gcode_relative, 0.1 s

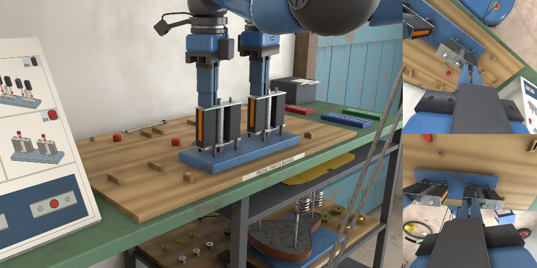R 416 -43 144, 0 0 -100, 27 -96 0, 9. L 415 107 144, 0 0 -100, -42 91 0, 9. Base. Camera -136 627 311, 70 -64 -30, -67 -74 1

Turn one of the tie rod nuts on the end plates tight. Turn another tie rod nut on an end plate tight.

T1 G91 G1 X0.0 Y0.0 Z0.0 A0.1 B0.1 C-10.7 S24.5
T2 G91 G1 X0.0 Y0.0 Z0.0 A-0.1 B0.0 C-10.6 S19.5
